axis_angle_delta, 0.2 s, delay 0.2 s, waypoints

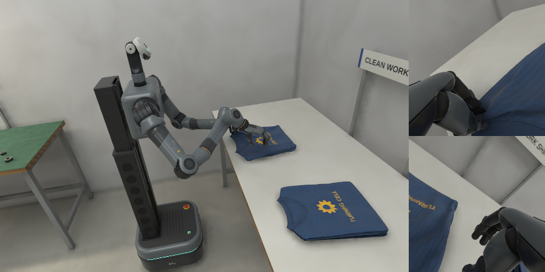R 610 -183 931, 14 -2 -99, 98 -17 14, 44, tips 17 16 124, 26 77 125, 6 77 125, -15 77 121. L 555 112 854, 17 1 -99, -31 -95 -6, 1, tips 17 -35 125, 24 -52 125, 6 -52 125, -13 -47 121. Base. Camera 246 -1249 1655, 7 86 -51, 98 -14 -11

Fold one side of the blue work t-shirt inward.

right position: 0.0 0.0 0.0; rotation: -0.10 -0.68 0.73 0.9; gripper: 4.4; thumb: 0.0 -0.1 0.0; index: 0.0 0.0 0.0; middle: 0.0 0.0 -0.1; ring: 0.0 0.0 0.0
left position: 0.2 0.2 1.0; rotation: 0.09 0.74 -0.66 0.2; gripper: 0.0; thumb: 0.2 -2.4 -0.9; index: -0.1 1.5 -0.6; middle: 0.0 0.6 -0.3; ring: 0.0 0.0 0.0
base: 0.0 0.0 0.0
